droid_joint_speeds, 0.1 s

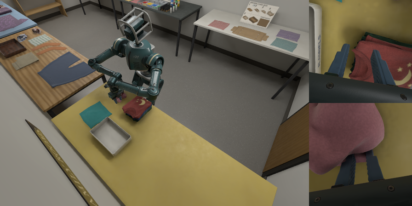R joints 73 24 -99 124 68 -86 107, 285 -42 16, 0 0 -100, -9 -100 0, 19. L joints 85 37 -76 103 89 -102 -25, 452 144 179, 0 0 -100, -100 0 0, 39. Torso joints 366. Base. Camera 841 890 1125, -47 -41 -78, -64 76 -2

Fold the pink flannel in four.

[-0.03, 0.03, -0.01, 0.03, -0.06, 0.06, 0.00, 0.88, 0.00, 0.00, 0.00, 0.00, 0.00, 0.00, 0.00, 0.65, 0.000, 0.000, 0.000, 0.00]
